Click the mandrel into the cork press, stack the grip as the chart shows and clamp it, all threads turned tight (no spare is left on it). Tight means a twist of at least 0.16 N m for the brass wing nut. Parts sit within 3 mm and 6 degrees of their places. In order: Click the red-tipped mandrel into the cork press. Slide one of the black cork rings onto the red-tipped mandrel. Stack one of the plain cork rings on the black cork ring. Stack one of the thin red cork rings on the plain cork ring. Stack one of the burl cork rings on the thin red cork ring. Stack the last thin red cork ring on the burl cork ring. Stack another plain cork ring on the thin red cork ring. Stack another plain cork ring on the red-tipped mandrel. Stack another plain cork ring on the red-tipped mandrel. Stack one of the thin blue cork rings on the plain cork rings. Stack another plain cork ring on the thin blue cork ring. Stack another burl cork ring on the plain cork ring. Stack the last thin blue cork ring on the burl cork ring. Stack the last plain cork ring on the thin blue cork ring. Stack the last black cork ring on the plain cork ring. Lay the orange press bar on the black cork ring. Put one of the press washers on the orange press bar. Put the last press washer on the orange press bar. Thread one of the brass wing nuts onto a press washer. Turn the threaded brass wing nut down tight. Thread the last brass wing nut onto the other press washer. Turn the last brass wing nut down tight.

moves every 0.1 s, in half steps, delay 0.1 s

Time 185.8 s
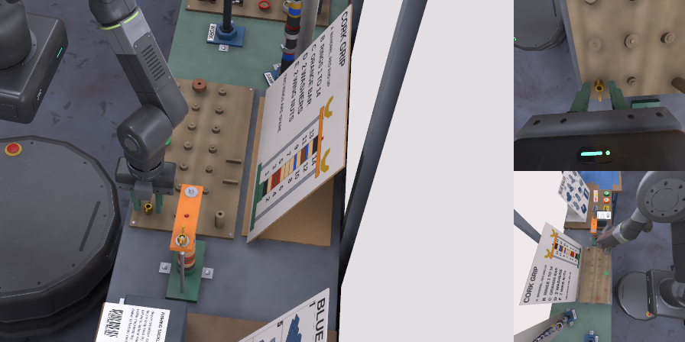C551 R467845496500600500600500491032e447702531

R498498501
hold
hold
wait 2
R498486501
R498470501
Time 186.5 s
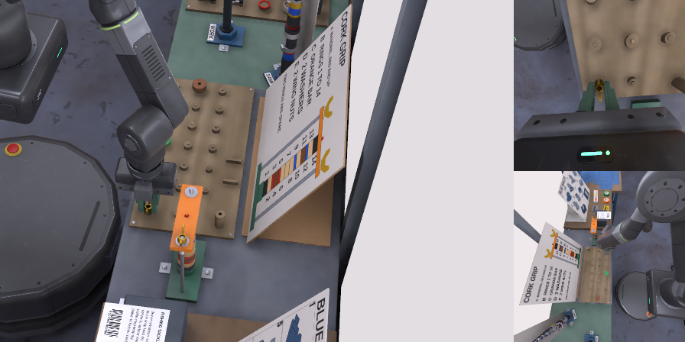C551 R467845496500600500600500491015e447702531

R502446499
R507426496
R514412489
R520408483
R525408479
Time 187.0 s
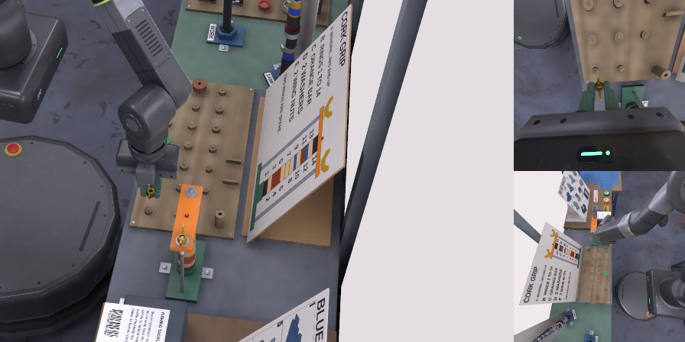C551 R469827494501600500600499491015e439693536

R526410478
R531414475
R537418469
R547428461
R552442455
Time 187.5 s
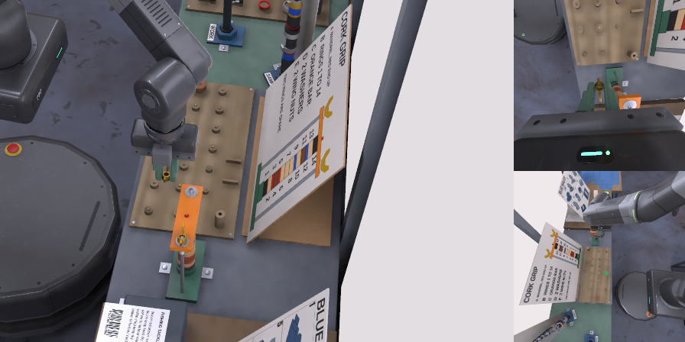C551 R478804486500600500600500491015e432686541

R551460456
R543474463
R525488479
hold
hold
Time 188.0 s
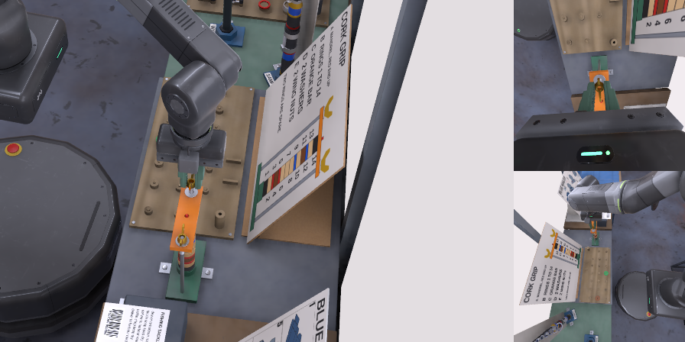C551 R489797477500600500600500491015e436690537

hold
R499508503
R499516503500502500500
R499518503
R499512503
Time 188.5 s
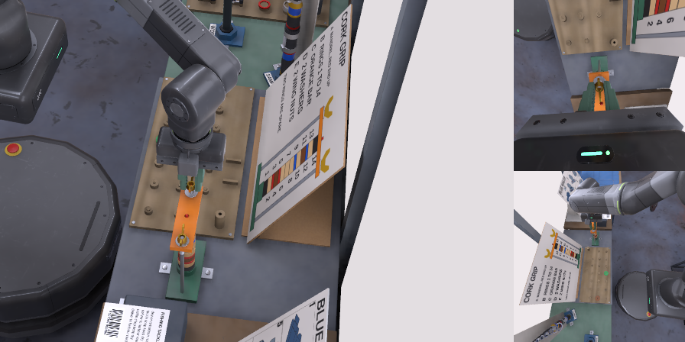C551 R489799477500600500600500491015e436691536

R499506503
hold
hold
R499500503500544500500
R499500503500590500500
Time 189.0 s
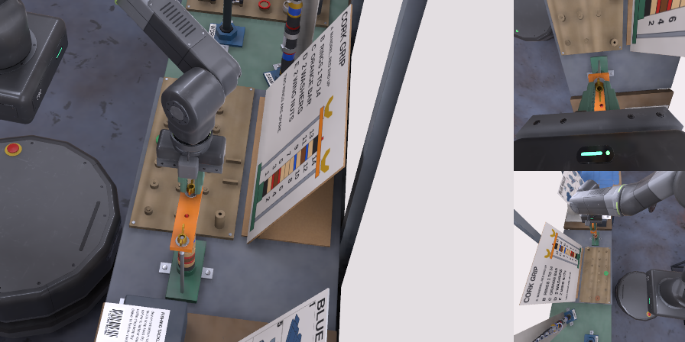C551 R489800477500600500599500487015e437692536

R499500503500608500500
R499500503500610500500
R499500503500610500500
R499500503500602500523
R499500503500564500500
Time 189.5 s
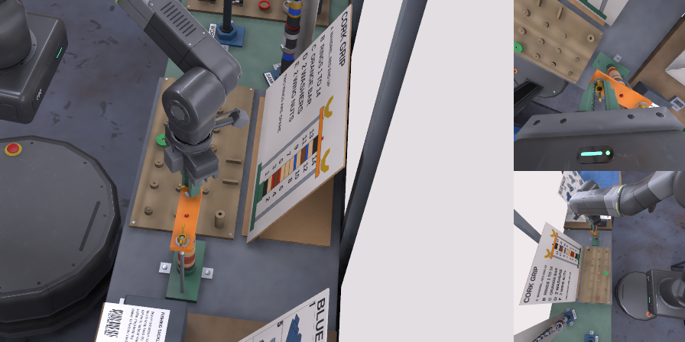C551 R489800477500600500543500410015e437692536

R499500503500524500500
hold
hold
hold
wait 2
R475490508501490497500
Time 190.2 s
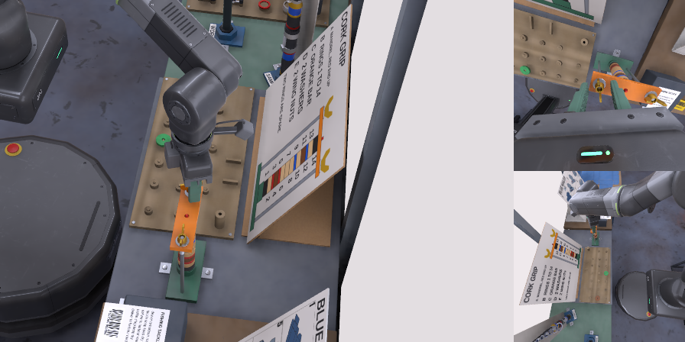C551 R489801477500600500525500403038e437692536

R454486516501482497500
R457488525499478498500
R477496532500476500500
R500498535500476500500
R515498537500478500500
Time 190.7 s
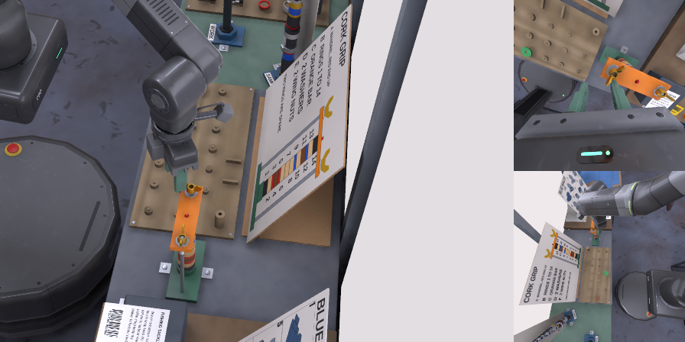C551 R482799482501600500542499409038e432687539

R531498528500478500500
R539498514500478500500
R535500493500476500500
R522500475500476500500
R502500464500478500500
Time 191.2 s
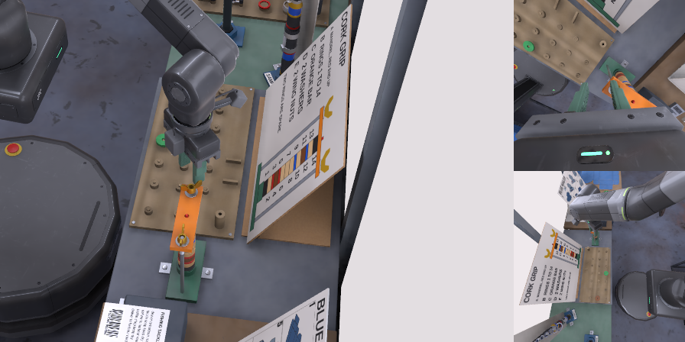C551 R489799485500600500560500420037e435688541

R484498456499478498500
R466498462499478498500
R454498474500478500500
R455498494500478500500
R464498514498478501500
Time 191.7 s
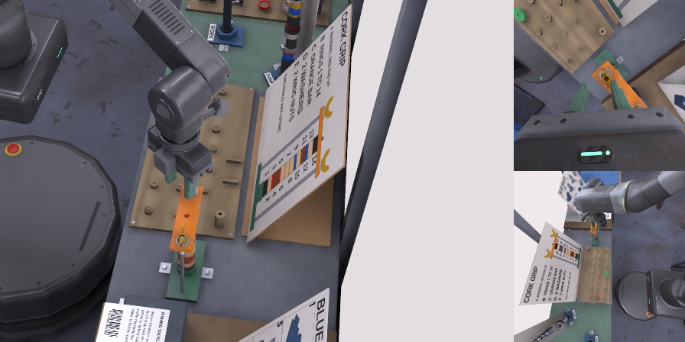C551 R483799476501600501575500434038e434689536

R482498532498478501500
R497500541498478501500
R515500537500478500500
R527498530500478500500
R535498512500476500500
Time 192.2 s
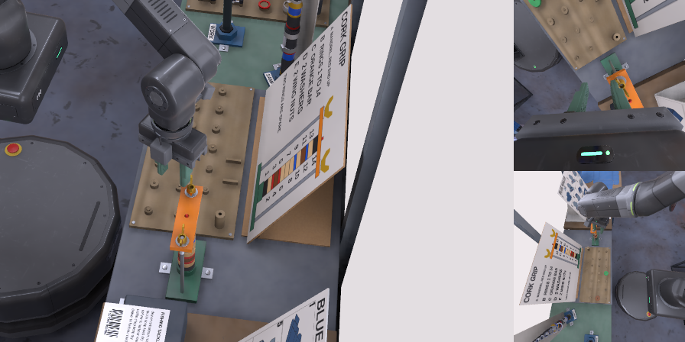C551 R482799483501600500587499450038e431686540

R532500491500476500500
R522500471502478499500
R510500457500478500500
R488498452499478498500
R474498455499478498500
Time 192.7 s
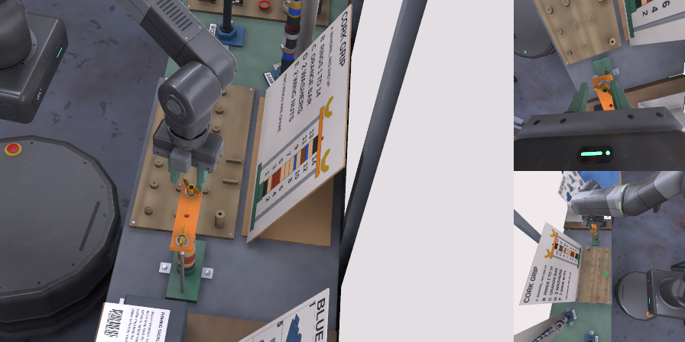C551 R487800478500600500595500470038e436690537

R463498473499478498500
R463498496500478500500
R467498519498478501500
R478498534498478501500
R495498542498478501500
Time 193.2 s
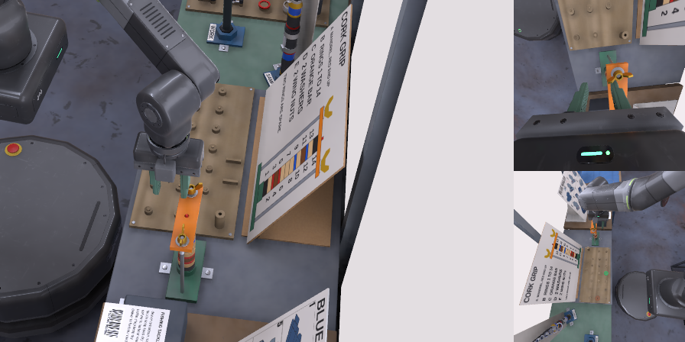C551 R479800475501600500600499490038e432689535

R511500542500478500500
R526500529501478502500
R535498507500478500500
R533498485500476500500
R527498468500476500500
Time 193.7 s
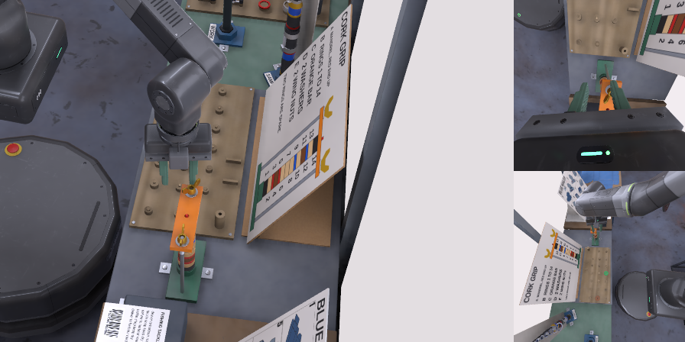C551 R484800481500600500599500511037e433688539

R514500452500478500500
R500500449499478498500
R482498462499478498500
R467498480499480498500
R464498502499478498500
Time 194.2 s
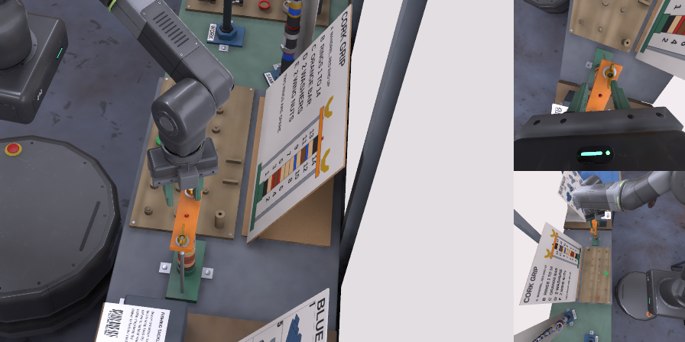C551 R485800471501600500595499532038e436693533

R464498521498478501500
R477498537498478501500
R490498543500478500500
R510498536500478500500
R527498521500478500500
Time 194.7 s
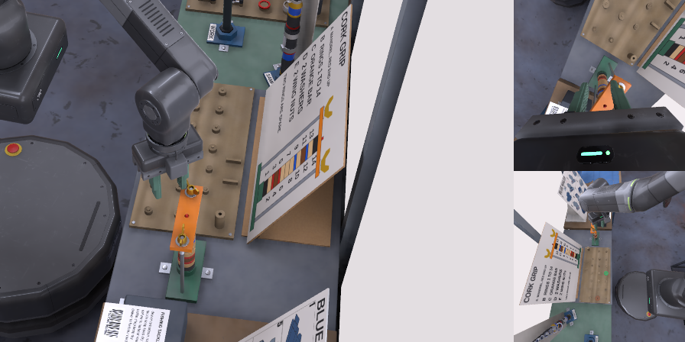C551 R479800477501600500586499550038e432688536

R539500503501476502500
R541500490500478500500
R530498484499488498500
R514498492499496498500
hold
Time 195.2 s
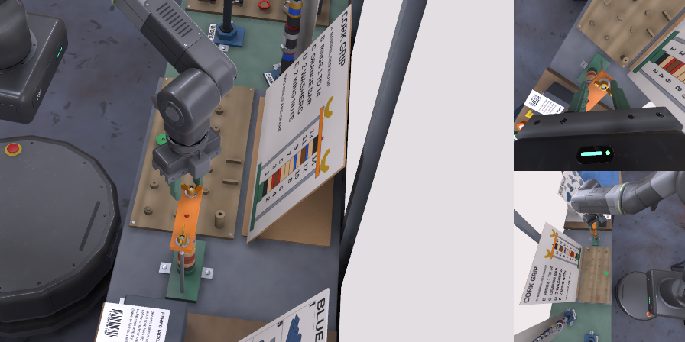C551 R487800476500600500577500564038e436691536

R499498503
hold
R504500507
R508500509500500500474
hold
hold
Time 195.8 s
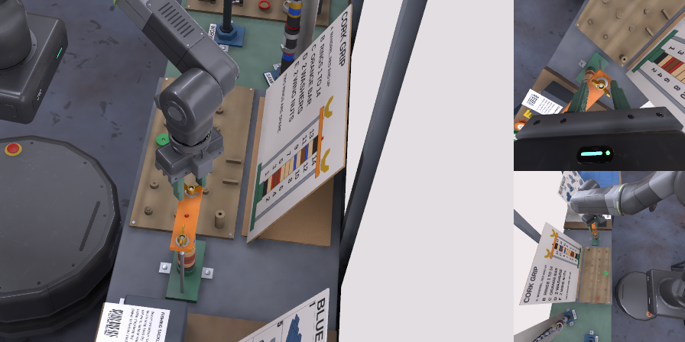C551 R489800477501600500577500564038e437692536

hold
hold
hold
R497500502500506500500
R497500502500536500500
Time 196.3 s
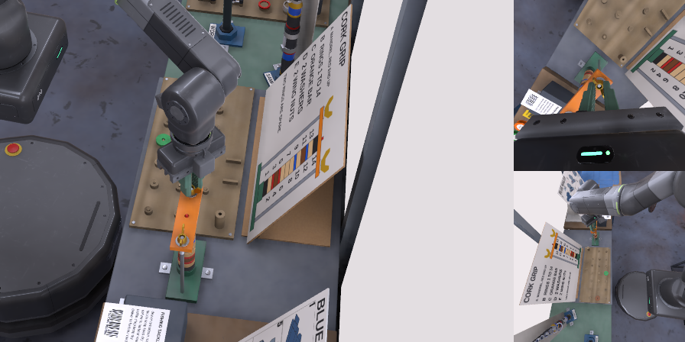C551 R489800477501600500577500564013e437692536

R497500502500568500500
R497500502500582500500
R498498504502586499500
R499498503502588499500
R499498503500586500500
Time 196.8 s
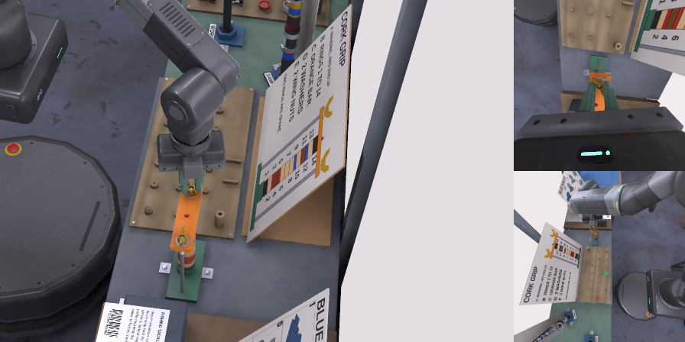C551 R489800477501600500600499504013e437692536

R499498503500586500500
R498498501502582499500
R498498501502568499500
R498498501500550500500
R498498501500528500500
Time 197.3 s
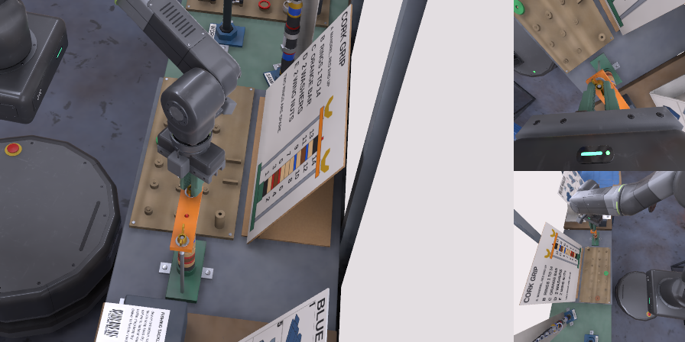C551 R489800477500600500579500439015e437692536

hold
hold
R499498503499504498519
hold
hold
hold
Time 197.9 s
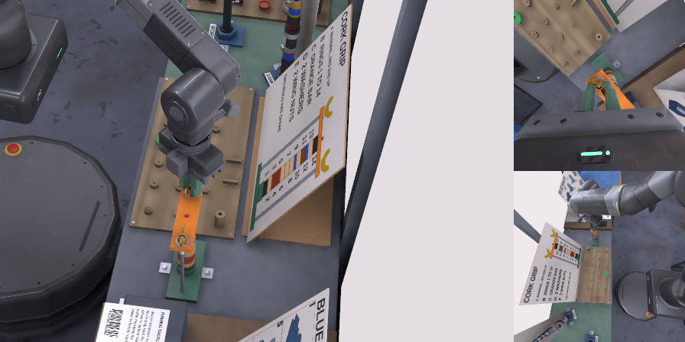C551 R489800477501600500576499434017e437692536

hold
hold
hold
hold
R497480502
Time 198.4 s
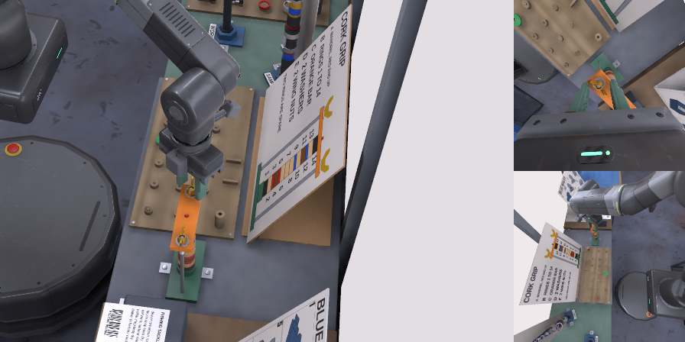C551 R489800477501600500574499433036e437692536

R495460503
R480450509
R463452515500500500534
R451450520
R449450521
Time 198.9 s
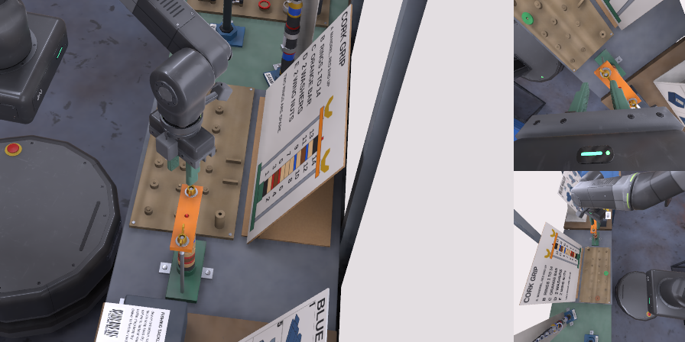C551 R484790479501600500574499433036e431687539

R457456518
R467466515
R482482508
hold
R498498501
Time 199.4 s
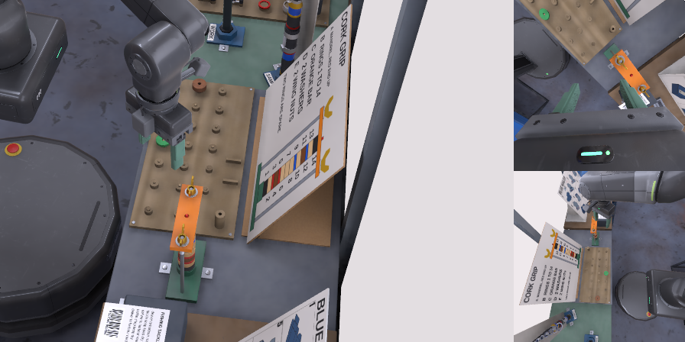C551 R475782482501600500574499433070e422680545

hold
hold
hold
hold
hold
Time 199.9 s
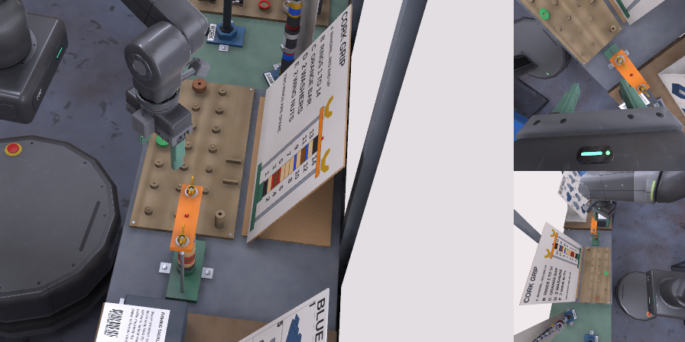C551 R475782482501600500574499433070e422680545

hold
hold
hold
hold
hold
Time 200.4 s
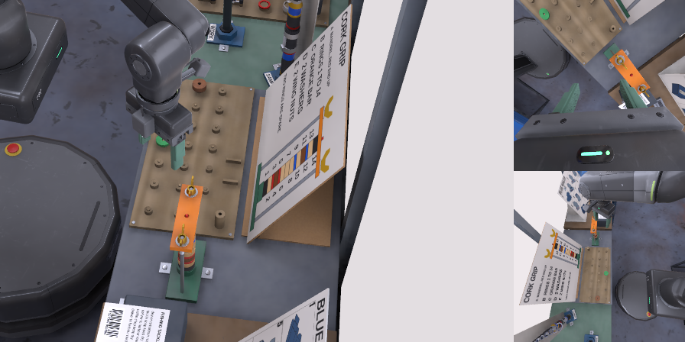C551 R475782482501600500574499433070e422680545

done
